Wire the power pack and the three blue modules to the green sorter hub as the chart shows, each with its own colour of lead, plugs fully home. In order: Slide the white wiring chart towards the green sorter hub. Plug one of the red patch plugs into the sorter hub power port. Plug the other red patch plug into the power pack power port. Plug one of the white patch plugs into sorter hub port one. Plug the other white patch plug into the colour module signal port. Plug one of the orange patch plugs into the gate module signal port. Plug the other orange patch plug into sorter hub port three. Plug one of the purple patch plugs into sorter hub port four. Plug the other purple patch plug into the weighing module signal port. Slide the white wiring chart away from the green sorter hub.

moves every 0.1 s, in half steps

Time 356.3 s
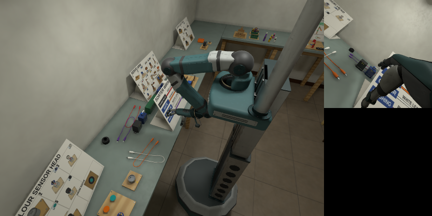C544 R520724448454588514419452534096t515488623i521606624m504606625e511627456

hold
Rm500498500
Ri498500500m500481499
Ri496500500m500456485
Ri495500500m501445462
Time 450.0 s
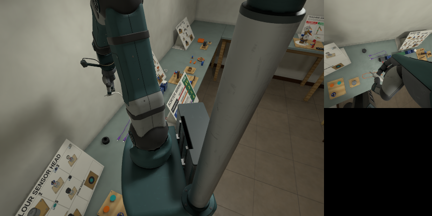C544 R440637407511580441485560579000t517536605i519555608m507545563e477525354

hold
Rt505519489
hold
hold
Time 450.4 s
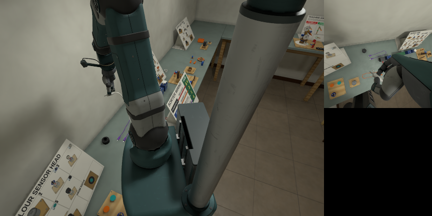C544 R440637407511580441485560579000t518536606i519555608m507545563e477525354

hold
hold
hold
hold
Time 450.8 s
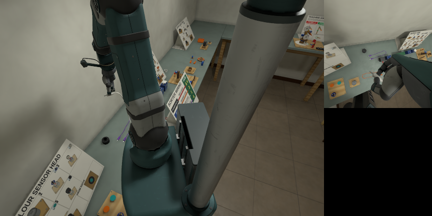C544 R440637407511580441485560579000t518536606i519555608m507545563e477525354

hold
hold
hold
hold
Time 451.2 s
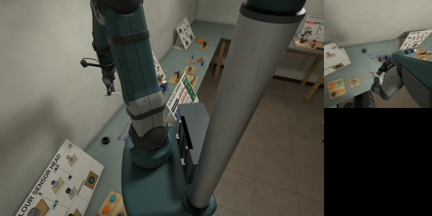C544 R440637407511580441485560579000t518536606i519555607m507545563e477525354

hold
hold
hold
hold
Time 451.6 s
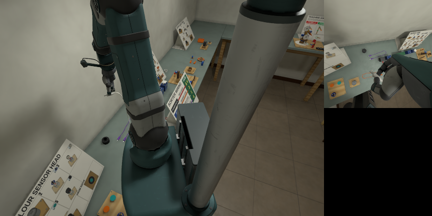C544 R440637407511580441485560579000t518536606i519555607m507545563e477525354

hold
hold
hold
hold
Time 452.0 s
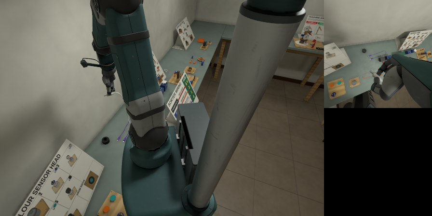C544 R440637407511580441485560579000t518536606i519555608m507545563e477525354

hold
hold
hold
hold
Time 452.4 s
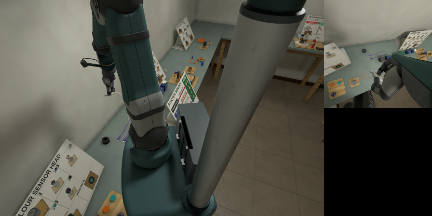C544 R440637407511580441485560579000t518536606i519555608m507545563e477525354

hold
hold
hold
hold
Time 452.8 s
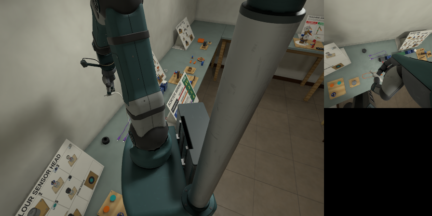C544 R440637407511580441485560579000t518536606i519555608m507545563e477525354

hold
hold
hold
hold
R499500496i505480483
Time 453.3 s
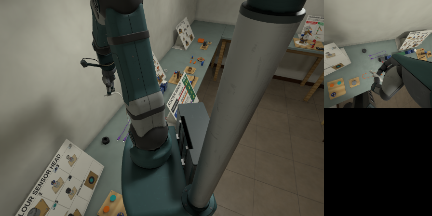C544 R440637407511580441485560579000t518536606i519555608m507545563e477525354

R492500485500498500500
R485500473498498499500
R479500456497496497500
R473502443497496497500
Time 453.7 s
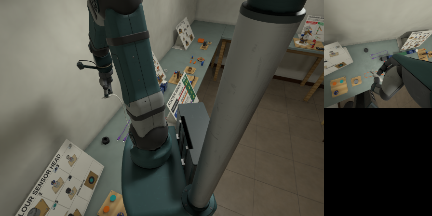C544 R437637401513579440484561577000t518535605i519555607m507545563e477525351

R468502430497494497500
R463500416495490497500
R456498404497488495500
R453498392497486495500
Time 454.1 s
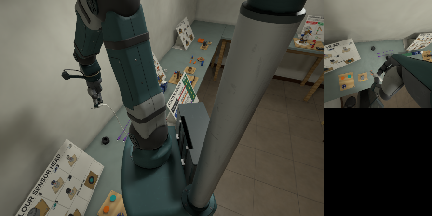C544 R429637384519577439481563575000t518535606i519555607m507545563e477523345

R453498384499484496500
R456496381500482498500
R458494381502480500500
R460494380502480500500
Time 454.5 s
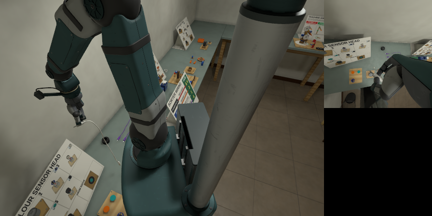C544 R419636358528577443472564572000t518535605i519555607m507545563e478522337

R462492382502480501500
R464490381503480505500
R468488380502482508500
R470488380502484508500
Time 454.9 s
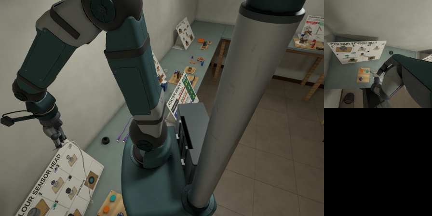C544 R412634332534579449460562568000t519535605i519555607m507545563e479522333

R474488385500486510500
R475488391499488511500
R480488402499490511500
R485490415499492511500
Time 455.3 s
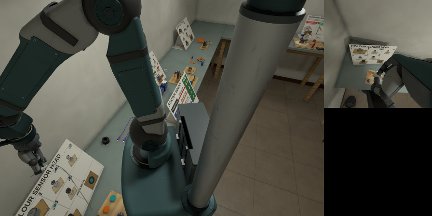C544 R407632309533581452449559563000t519535605i519555607m507545563e479522330

R487490429498494509500t503519490
R489492441498496507500
R493494456497498505500
R495496470
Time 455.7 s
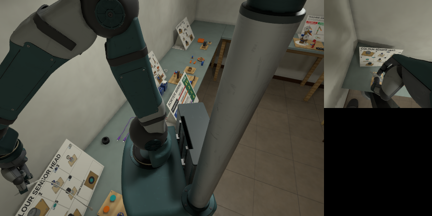C544 R405631297531582451444557560000t518535606i519555607m507545563e478522328

R498498484499500502500
hold
R500500498
hold
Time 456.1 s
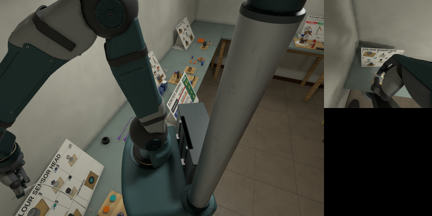C544 R404631295530582451444557560000t518535606i519555607m507545563e478522328

hold
hold
hold
hold
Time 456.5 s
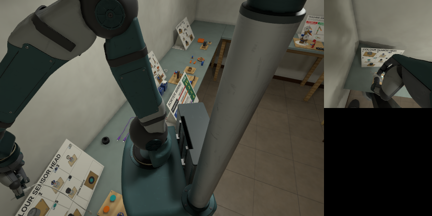C544 R404631295530582451444557560000t518535606i519555607m507545563e478522328

hold
hold
hold
B499500501
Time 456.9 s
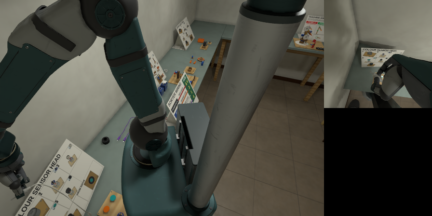C544 R404631295530582451444557560000t518535606i519555607m507545563e478522328

B497500508
B492500518
B487500531
R504498499 B482499542
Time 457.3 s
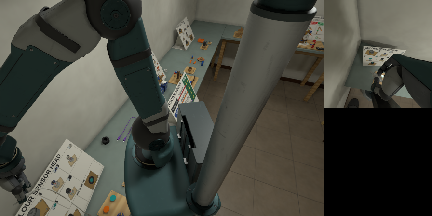C544 R409631290533582453441557557000t518535606i519555607m507545563e481522327

B478499552
B474499560
R502500500 B471498567
B469498574
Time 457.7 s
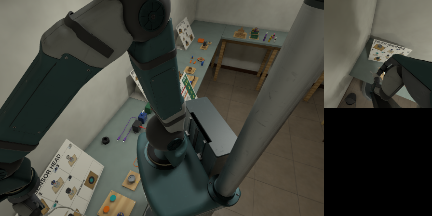C544 R428631276541582459432557546000t518535606i519555607m507545563e493522325

B467498576
B466497578
B465497580
B466497578
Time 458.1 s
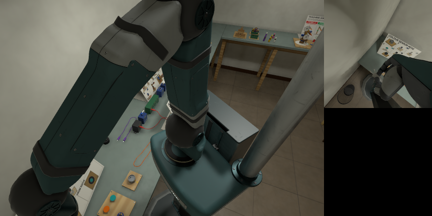C544 R458631263549582470423557529000t518535606i519555607m507545563e509522326

B468498574
Ri505480482 B470498570
B472498564
B475498556
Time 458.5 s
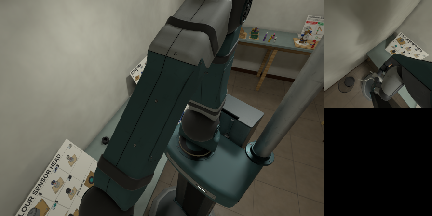C544 R487631258554582480419557512000t518535606i519555607m507545563e523522329

B480499546
B484499536
R496500500 B489499526
B494499514
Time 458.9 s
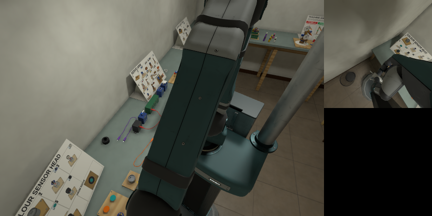C544 R502630258556582487418557503000t518535606i519555607m507545563e531522333

R497500501
hold
hold
hold
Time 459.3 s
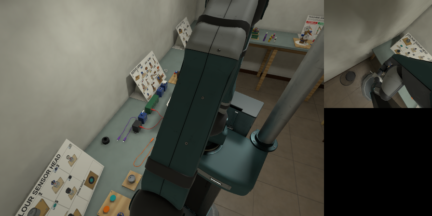C544 R503631258556582487418557502000t518535606i519555607m507545563e531522333

hold
hold
hold
Rt502519491 B500500500
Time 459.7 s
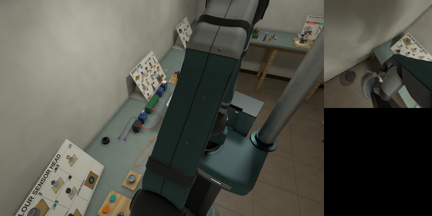C544 R503631258556582487418557502000t518535606i519555607m507545563e531522333

hold
hold
hold
hold
